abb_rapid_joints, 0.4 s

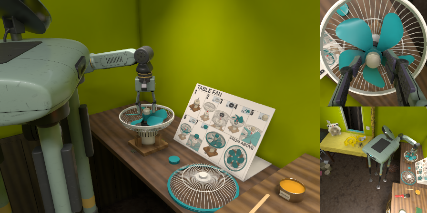R joints 1 106 73 109 69 100 74, 457 -376 193, 0 0 -100, 14 99 0, 52. Torso joints 618. Base. Camera -662 -309 664, 92 -11 -38, -12 -99 -2
MoveAbsJ [1.0,106.0,73.4,108.7,69.4,99.8,74.1], vmax, fine, tool0;
g_MoveTo 52.1;
Set_torso [617.9];
Set_base [0.0,0.0,0.0];

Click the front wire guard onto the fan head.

MoveAbsJ [6.2,110.7,72.2,109.2,65.4,95.9,53.9], vmax, fine, tool0;
